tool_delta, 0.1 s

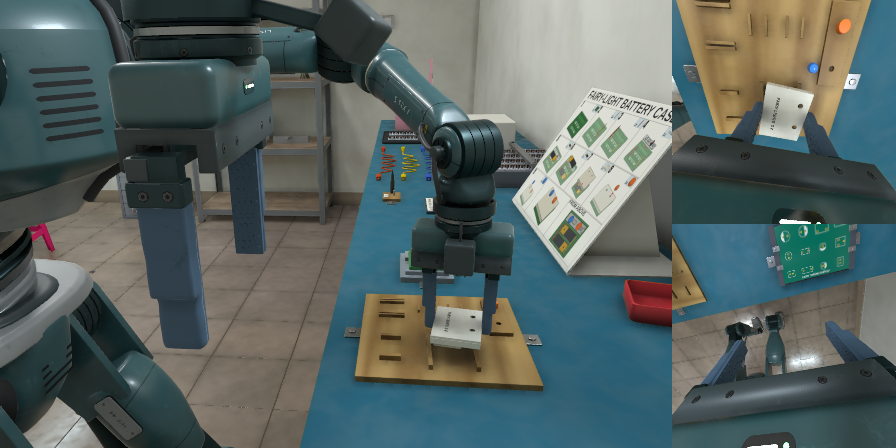R -70 127 283, 0 100 0, -11 0 -99, 110. L 141 322 562, 1 100 -1, 96 -1 -29, 56. Base. Camera 1172, -1 33 94, 100 2 0

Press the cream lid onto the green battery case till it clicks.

R500500500 L526493477500500497494 B500500500
